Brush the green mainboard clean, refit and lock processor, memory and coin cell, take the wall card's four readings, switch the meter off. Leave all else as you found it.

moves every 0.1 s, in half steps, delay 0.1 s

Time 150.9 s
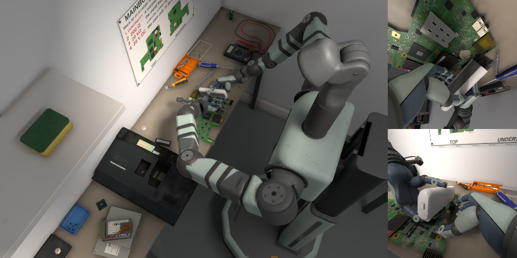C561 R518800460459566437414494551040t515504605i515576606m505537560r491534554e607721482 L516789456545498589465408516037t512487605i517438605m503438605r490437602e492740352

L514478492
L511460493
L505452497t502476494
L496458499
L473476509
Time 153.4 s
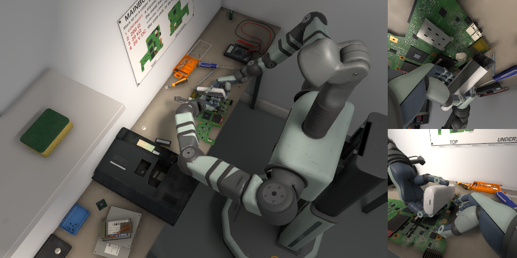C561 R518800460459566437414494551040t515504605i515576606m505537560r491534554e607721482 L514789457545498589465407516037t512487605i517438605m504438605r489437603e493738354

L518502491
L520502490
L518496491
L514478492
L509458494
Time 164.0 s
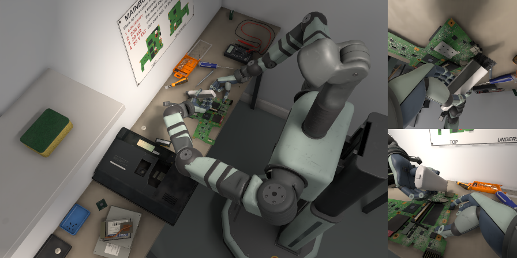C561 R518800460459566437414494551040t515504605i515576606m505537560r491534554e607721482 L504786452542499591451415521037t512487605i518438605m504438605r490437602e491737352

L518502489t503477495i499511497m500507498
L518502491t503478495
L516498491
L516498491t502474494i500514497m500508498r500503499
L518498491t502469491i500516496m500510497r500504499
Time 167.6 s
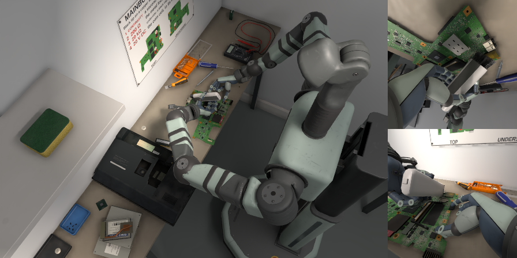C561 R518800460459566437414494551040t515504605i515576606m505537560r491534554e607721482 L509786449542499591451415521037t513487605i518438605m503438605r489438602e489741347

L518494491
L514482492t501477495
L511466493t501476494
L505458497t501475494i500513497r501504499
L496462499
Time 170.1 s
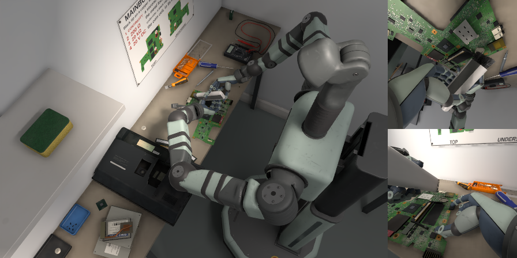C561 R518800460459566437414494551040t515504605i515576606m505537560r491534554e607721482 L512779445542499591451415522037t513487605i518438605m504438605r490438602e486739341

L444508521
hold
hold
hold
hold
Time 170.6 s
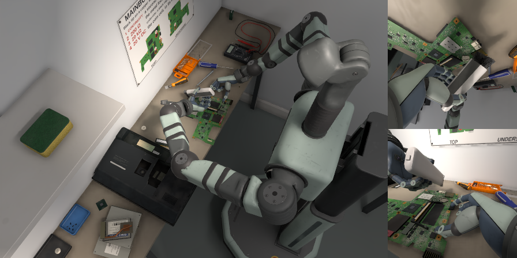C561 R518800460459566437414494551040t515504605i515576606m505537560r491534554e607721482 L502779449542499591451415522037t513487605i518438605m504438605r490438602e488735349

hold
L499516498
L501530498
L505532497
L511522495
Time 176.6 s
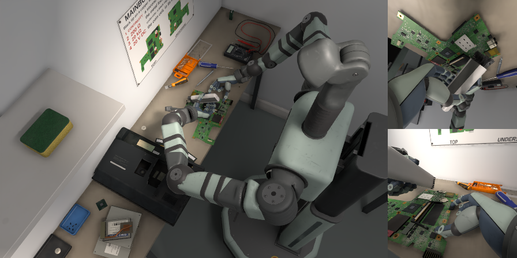C561 R518800460459566437414494551040t515504605i515576606m505537560r491534554e607721482 L506778442542499591451415522037t513487605i517438605m504438605r490438603e485738339

L444504500
L446516500
L469528500
L489538499
L505534497
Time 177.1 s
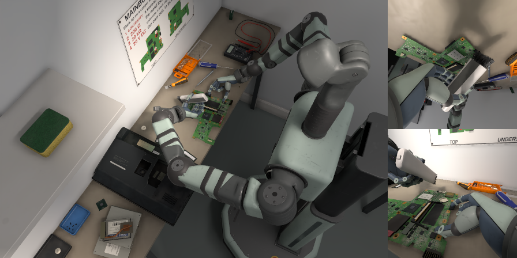C561 R518800460459566437414494551040t515504605i515576606m505537560r491534554e607721482 L495781443542499591451415522037t513487605i517438605m504438605r489438602e486735344

L511526495
L514512492
L516502491
L518498491
L518500489
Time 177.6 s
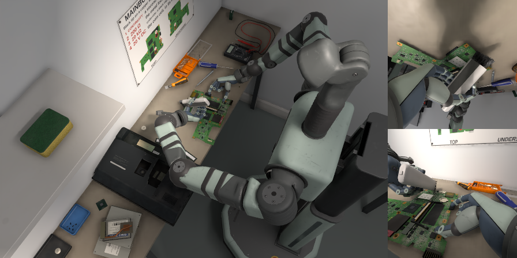C561 R518800460459566437414494551040t515504605i515576606m505537560r491534554e607721482 L497786442542499591451415521037t513487605i517438605m504438605r489438602e486738343

L518500489
L518498491
L518496491
L518492491
L514478492
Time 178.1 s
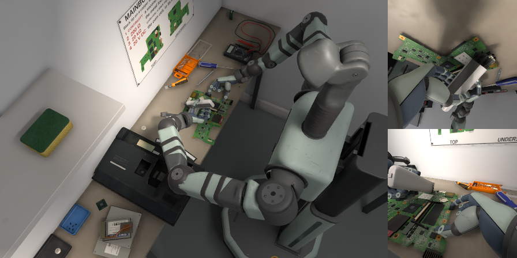C561 R518800460459566437414494551040t515504605i515576606m505537560r491534554e607721482 L502786440542499591451415522037t513487605i517438605m504438605r489438602e485741339

L511464495
L505458497
L496464499
L464486512
L436508523
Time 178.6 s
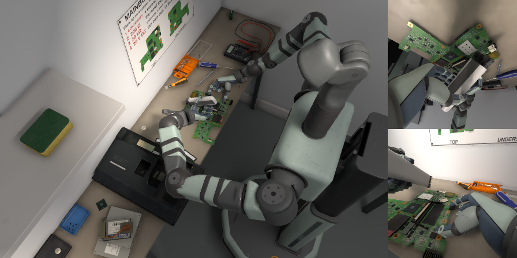C561 R518800460459566437414494551040t515504605i515576606m505537560r491534554e607721482 L504778439542499591451415521037t513487605i517438605m504438605r489438602e484738336

L447526518
L481536505
L503534495
L511524493
L514512492
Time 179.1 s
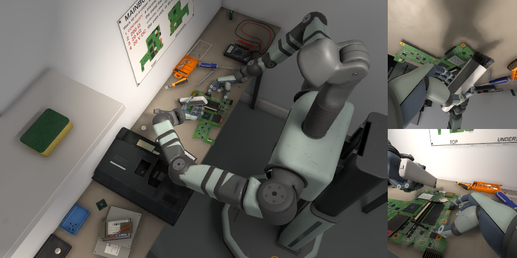C561 R518800460459566437414494551040t515504605i515576606m505537560r491534554e607721482 L495784442542499591451415522037t513487605i517438605m504438605r489438602e486736344

L516504491
L518500491
L518498491
L518498489
L516498490
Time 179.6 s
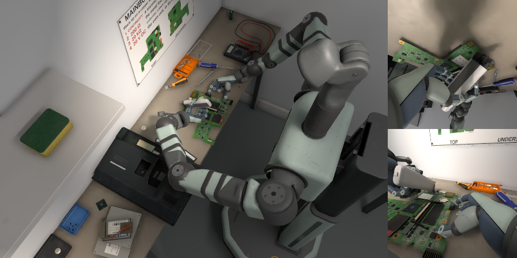C561 R518800460459566437414494551040t515504605i515576606m505537560r491534554e607721482 L499786440542499591451415521037t513487605i517438605m504438605r489438602e486739341

L518498491
L518494491
L514478492
L511462495
L505458497e495492495
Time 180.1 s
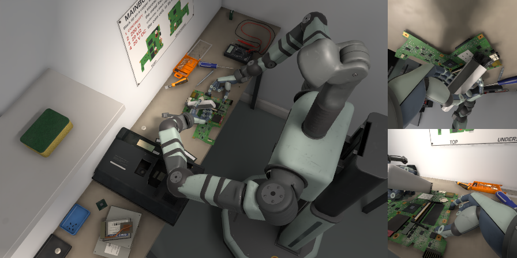C561 R518800460459566437414494551040t515504605i515576606m505537560r491534554e607721482 L503784438542499591451415522037t513487605i517438605m504438605r489438602e485740336

L503462497
L501478498
hold
L499498498
hold
hold
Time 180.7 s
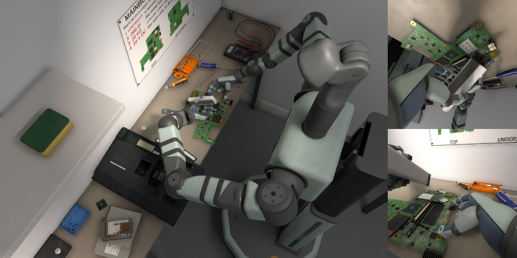C561 R518800460459566437414494551040t515504605i515576606m505537560r491534554e607721482 L504777438542499591451415522037t513487605i517438605m504438605r489438602e483739335

hold
L500514539
L501528574501498498500t500475494i500513497
L504538561
L502542522
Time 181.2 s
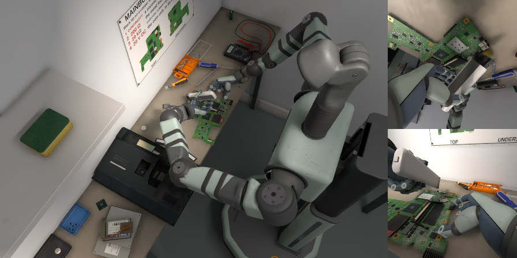C561 R518800460459566437414494551040t515504605i515576606m505537560r491534554e607721482 L504781448541498591450416521037t513487605i517438605m504438605r489438602e487738344

L503534497500500500500
L508522492
L514512490
L516506491
L518500491t504475494i500511498r500504499
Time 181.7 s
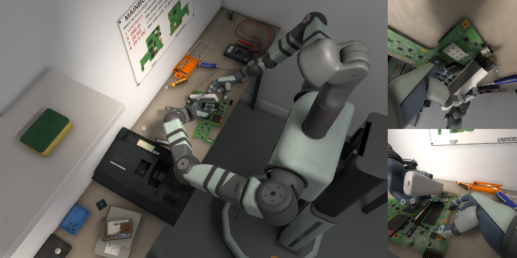C561 R518800460459566437414494551040t515504605i515576606m505537560r491534554e607721482 L506787448541498591450416521037t510487605i518439605m504438605r490437603e490741347

L518500489
L520500489
L520500490
L518500491t505476495r500504499
L518496491
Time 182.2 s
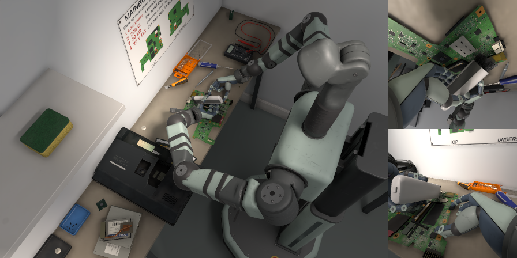C561 R518800460459566437414494551040t515504605i515576606m505537560r491534554e607721482 L511788446541498591450416521037t510488604i518439605m504438605r489437602e489744344

L514480492i500510498
L511464493t505477495r500503499
L505456497
L496462501t501476495
L463482518t501474494i499513497
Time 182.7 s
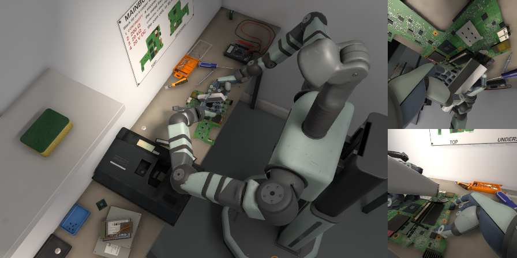C561 R518800460459566437414494551040t515504605i515576606m505537560r491534554e607721482 L513781444541498591450416521037t515487605i518438605m504438605r489438602e487743340

L436506532t500472493i499514497m500508498
L451528526t500473493
L482538509t500474494
L503532495
L510522491
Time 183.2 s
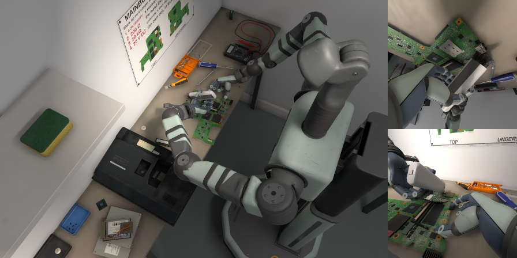C561 R518800460459566437414494551040t515504605i515576606m505537560r491534554e607721482 L504785450542498591450416521037t513487605i518438605m503438605r489438602e490739349

L514512490t501477494i500512497m500507498
L516506491t503478495i500510497r500502500
L518500491t505479496i500509498m500506498
L518500491t505477495
L520500490t506472493i499512497m500508498r500503500
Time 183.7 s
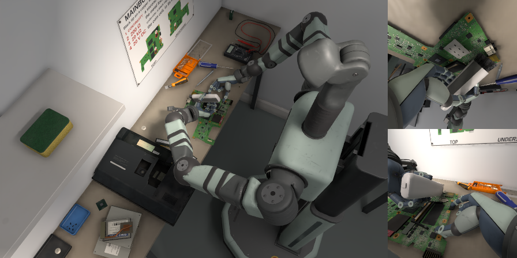C561 R518800460459566437414494551040t515504605i515576606m505537560r491534554e607721482 L508787448541498591450416521037t511488605i518439605m504438605r489436602e490742347

L520500490t506470492i499513497r500504499
L518500489t506469492i499514497m500509498
L518498489
L516482491t507471492
L511464495t507473493i499512497m500508498r500503500e496498493
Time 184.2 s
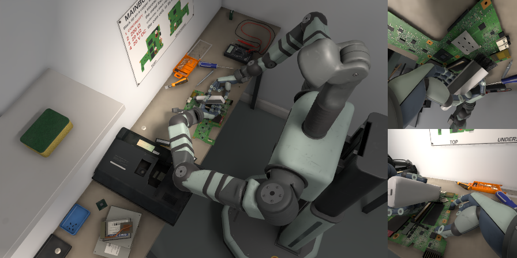C561 R518800460459566437414494551040t515504605i515576606m505537560r491534554e607721482 L513787446541498591450416521037t511487605i518439605m504438605r489437602e489744343

L505454497t504476494i499511497m500507498r500502500
L496462501t500480496i500511498
L463482516t498482497m500506499
L437506529
L450526524t498482497i500511498
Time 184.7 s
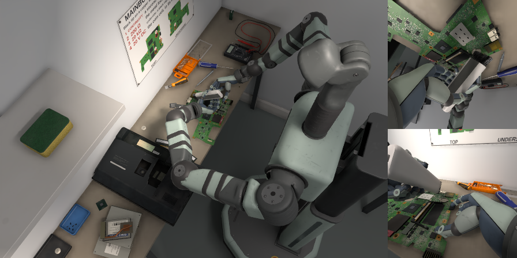C561 R518800460459566437414494551040t515504605i515576606m505537560r491534554e607721482 L509780448541498591450416521037t516487605i518437605m503438605r489438602e488741343

L482538509
L503534497
L509522494t499480496m500506498
L512514491
L516506490
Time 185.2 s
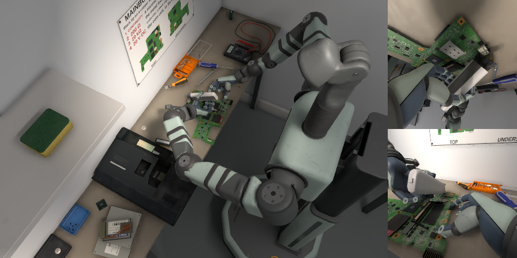C561 R518800460459566437414494551040t515504605i515576606m505537560r491534554e607721482 L506787450541498591450416521037t511488605i518438605m503438605r489437602e491740350

L520500489t505478496
L520498490t505477495i499510498m500507498
L518500491t506477495
L518500491
Lt506476495i500511498
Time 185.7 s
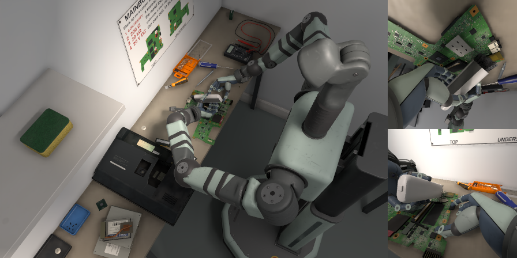C561 R518800460459566437414494551040t515504605i515576606m505537560r491534554e607721482 L510788447541498591451416521037t511488605i518439605m503438605r489436602e490743346

hold
hold
L509500494
L514498492t506477495i499510497
L514482492
L511464493t506478496i499509498
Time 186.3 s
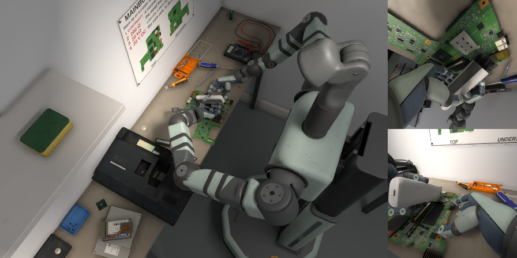C561 R518800460459566437414494551040t515504605i515576606m505537560r491534554e607721482 L512787446541498591450416521037t511488605i518439605m503438605r489436602e489745343

L507456496t505475494i499512498m500507498
L501458502t503471492i500516497m500509498r500503500
L492474525t500472492i500517496
L486490547t499473493
L483506560t498476494i500516496r500503499
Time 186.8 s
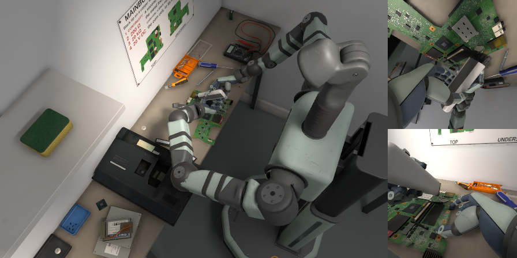C561 R518800460459566437414494551040t515504605i515576606m505537560r491534554e607721482 L513779448541498591450416521036t517486605i517437606m503438605r489438602e488741344

L483516559t497478495i500514497m501508498
L488528534t497481496i500512498m501506498r500502500
L496534509t496484497i500510498r501501500
L503532495t497486497i500509498m500505498
L509522494
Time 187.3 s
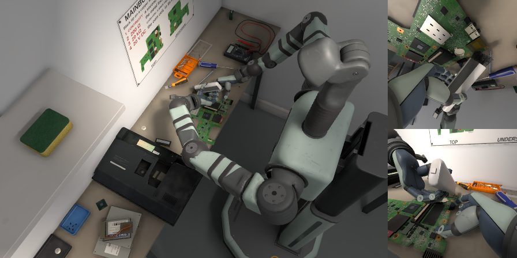C561 R518800460459566437414494551040t515504605i515576606m505537560r491534554e607721482 L510784459542498591450416521037t515487605i517437606m503438605r489438602e496737359

L512512493t501480496i500510498m500506498
L516504491t504470493i499513497m500508498r500503499
L518502489t507460487i499518495m501511497r500505499
L518502489
L516502490t507463488r500505499
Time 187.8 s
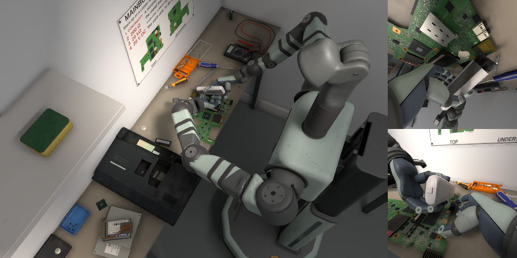C561 R518800460459566437414494551040t515504605i515576606m505537560r491534554e607721482 L513787458541498591450416521037t510488605i517439605m503438605r490437602e496741356

L518500491t508466490i500515496m500510497r500504499
L518500491t506472493i500513497m500508498
L516496491t506478495i500509498m499507498r500502500
L514480492t505483497i499506499m499505499
L511464493t505486498i499505499m500504499r500501500
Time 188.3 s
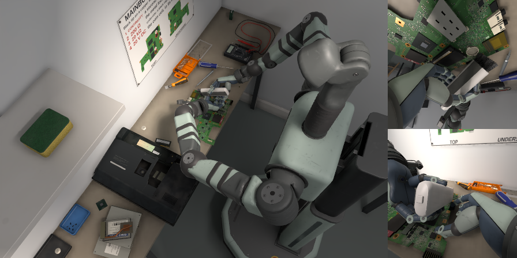C561 R518800460459566437414494551040t515504605i515576606m505537560r491534554e607721482 L518787456541498591451416521037t512488605i518439605m504438605r490437602e494743353

L505456497t502488498i499505499
L496460501t499483497i500509498m500505498r500501500
L467482515t499475494i500515497m500508498r500503499
L441508528t501464488i500521494m500511496r500505499
L454526523t502461485i500523493m501513496
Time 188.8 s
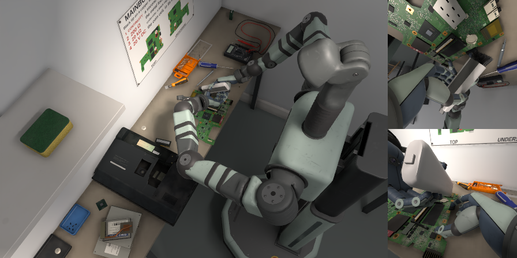C561 R518800460459566437414494551040t515504605i515576606m505537560r491534554e607721482 L516779456541498591450416521037t515487605i517437605m503438605r490438602e492739353

L483534507t501462486
L503532495t501464488i499521494m501512497
L508522492t500468490i499519495m500510497
L512512491t502474493i499514497m500508498r500503500
L516506491t504480496i500509498m500506498r500502500
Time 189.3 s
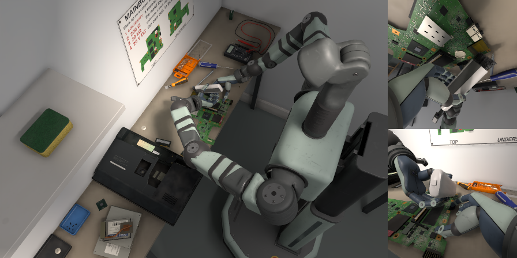C561 R518800460459566437414494551040t515504605i515576606m505537560r491534554e607721482 L511786459542498591450416521036t511487605i517439605m504438605r490437602e497739359

L518502491t505484498i500506499m500505499
L518502491t505487498i500504499m500504499r500502500
L518502491t505489499i500503500m500503500
L518500491t505486498m500503499
L516496491t505478496i499508498m500506498r500503499
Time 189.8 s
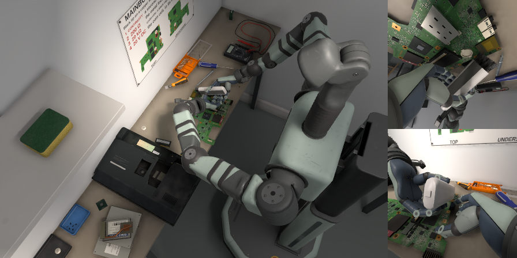C561 R518800460459566437414494551040t515504605i515576606m505537560r491534554e607721482 L515788457541498591450416521038t511489605i518439605m504438605r490436603e495742355

L514492490t506468491i499515496m500509497r500505499e499512490
L514478492t507461487i499519494m500511496r500506499
L512466493t506460486i499520494m500512497
L507460496t504462487m500511497
L501462498t501466489i500519495m500510497
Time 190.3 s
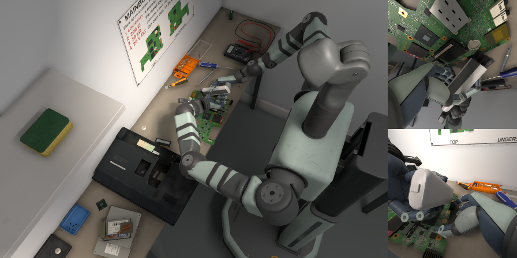C561 R518800460459566437414494551040t515504605i515576606m505537560r491534554e607721482 L519784455541498591450416521036t515486605i517438605m504438605r489439602e494743352

L500476500t499472492i501516496m500508498
Lt497479495i501512497m500506498r500502499
Lt496484497i500509498m500505499
L501498498t496488498i500508499m500504499r501501500
Lt497489498i500506499m501503499r501501500
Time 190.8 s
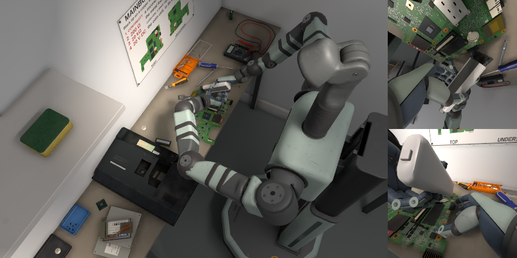C561 R518800460459566437414494551040t515504605i515576606m505537560r491534554e607721482 L519779456541498591450416521037t515487605i517438605m503438605r489439602e493742351

Lt498487498i500507499m501504499
L495498495t499478496i500511498m501506499r500502499
L470498481t501468491i500517496m500510497r500504499
L443498466t502462487i500521494m500512497r500505499
L428500457501498502500t501464487m500512496
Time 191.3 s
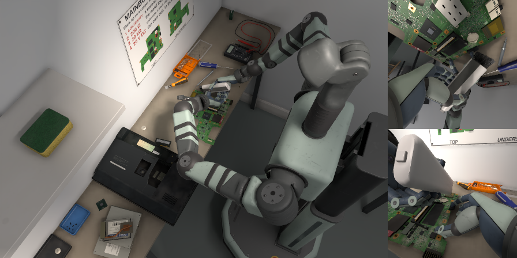C561 R518800460459566437414494551040t515504605i515576606m505537560r491534554e607721482 L517778454541498591450416521037t513487605i517438605m504437605r490437602e491741350

L426504456t501466489i500519495m500511497
L426508456t500470491i500517495m500510497r501504499
L433514460501500502500t499475494i500514497m500508498
L460526475t499481496i499511498m500507498r500502500
L487538489t498485498i499508499m500505499
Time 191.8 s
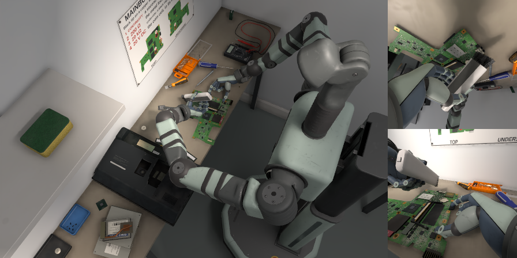C561 R518800460459566437414494551040t515504605i515576606m505537560r491534554e607721482 L498780444541498591451415520036t513486605i518438605m503438605r490438602e486737343

L505534497t498488498i500506499m500504499r500501500
L511524495t498490498
L514510492t499487498
L516502491t500480496i500510498m501506498r500503499
L516498491t503469491i499515496m501509497r500504499
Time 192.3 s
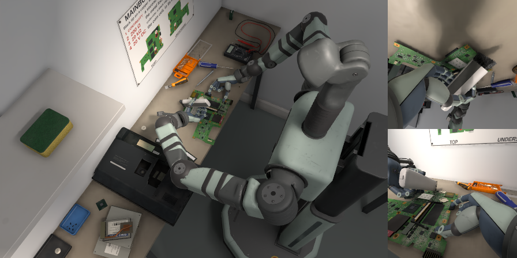C561 R518800460459566437414494551040t515504605i515576606m505537560r491534554e607721482 L497788442541499591451415520038t511488605i518438605m503437605r490437602e487740343

L518500491t505460486i499520494m500512496r500505499
L516500491t505461486
L516500491t505463488
L516498491t505467490i500517496m500510497
L516494491t504473493i500513497m501508498r500503500
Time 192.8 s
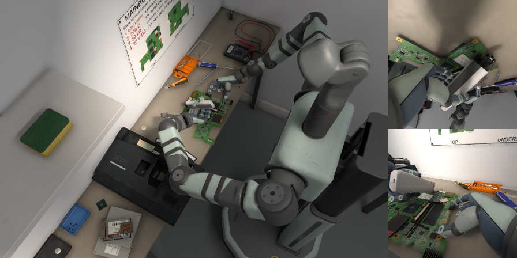C561 R518800460459566437414494551040t515504605i515576606m505537560r491534554e607721482 L502787440540499591452415520036t511487605i517439605m503438605r489437602e486743339

L514480492t503479496i500510498m501506499
L511466493t502484498i500507499m500505499r500502500
L505458497t501488498i500506499m500504499
L496462499t500490499i500505499
L466482511t500488498i500506499
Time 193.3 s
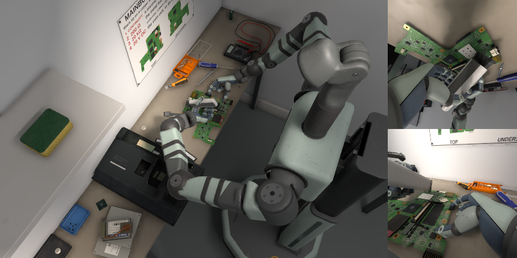C561 R518800460459566437414494551040t515504605i515576606m505537560r491534554e607721482 L505782439540499592451415520038t513488605i518438606m504437605r489437602e485742335

L440506522t500481496i500510498m500506498r500503499
L453528517t501471492i499515496m500509497r501504499
L481538505t502462487i499521494m500512496r501505499
L503536495
L511522493
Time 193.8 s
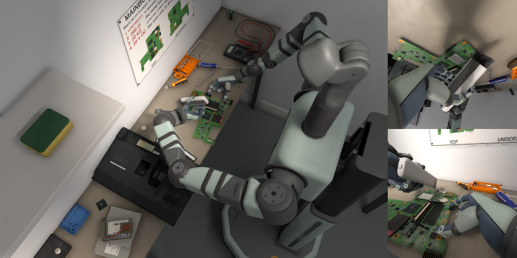C561 R518800460459566437414494551040t515504605i515576606m505537560r491534554e607721482 L496784442541499591451415520036t514487605i517438605m503438605r490438602e487738343

L514510492t501466489i500519495m500511497
L516504491t501471492i500515496m500509497r500504499
L518500491t502478495i500511497m500507498r500503500
L518500491t503483497i500508499m500505499r500502500
L516500491t503486498i500505499m500504499
